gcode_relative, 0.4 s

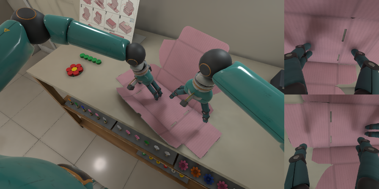R 535 -152 833, 6 7 -100, 28 95 9, 126, tips 0 -75 146, 12 74 147, -12 74 147. L 575 43 781, 22 -9 -97, 32 95 -2, 105, tips 0 62 146, 12 -61 147, -12 -60 146. Base. Camera 206 -155 1320, 49 31 -81, 48 -87 -4

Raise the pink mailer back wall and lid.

T1 G91 G1 X0.9 Y11.3 Z-43.2 A-3.2 B3.0 C-3.1 S126.1
T2 G91 G1 X0.0 Y0.0 Z0.0 A0.0 B0.0 C0.0 S90.8
T2 M100 (thumb) 0.0 -0.1 -1.0
